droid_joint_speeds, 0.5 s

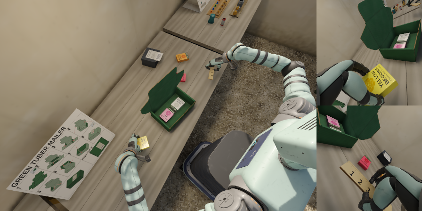R joints 27 74 -16 104 98 -69 15, 499 -362 112, 0 0 -100, 87 49 0, 14, tips 14 21 90, 15 57 91, 5 38 53. L joints 32 68 -13 105 108 -81 25, 493 302 144, -10 -18 -98, -87 50 0, 56, tips 13 -5 105, 17 -74 106, 4 -74 105. Torso joints 243. Base. Camera 309 301 937, 30 -26 -92, -72 -69 -4

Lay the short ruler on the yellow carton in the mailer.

[0.28, -0.02, -0.18, 0.28, -0.11, -0.17, 0.48, 1.00, 0.000, 0.000, 0.000, 0.000, 0.000, 0.000, 0.000, 0.000, 0.000, 0.00, 0.00, 0.00, 0.01, 0.00, 0.00, 0.01, 0.49, 0.000, 0.000, 0.000, 0.000, 0.000, 0.000, 0.000, 0.000, 0.000, 0.000, 0.000, 0.000, 0.000]
